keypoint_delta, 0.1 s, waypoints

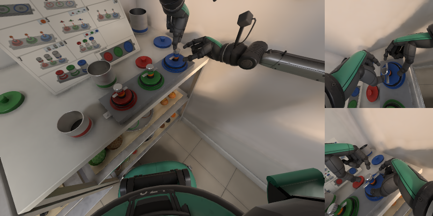R 107 269 418, -88 46 10, 11 0 99, 46, tips 15 5 124, 15 88 125, 6 43 74, -10 40 66, -21 40 60. L 65 232 421, 0 100 1, -38 1 -93, 20, tips 15 -22 124, 15 -72 125, 7 -43 75, -10 -41 66, -21 -39 60. Base. Camera 351, 3 87 49, 100 -4 0

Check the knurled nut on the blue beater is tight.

R495506499500501505500501496t500500500i500500500m500500500r500500500l500500499 L500505500502501503499501494t500498500i500502500m500500499r500500500l499499499 B499500500
